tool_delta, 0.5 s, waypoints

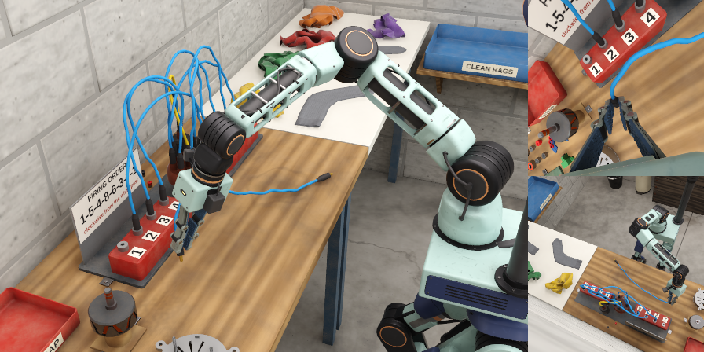R -186 805 942, -35 93 4, 69 23 69, 14. Base. Camera 924, -1 56 83, 100 2 0

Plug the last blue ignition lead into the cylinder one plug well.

R515492501499508492486
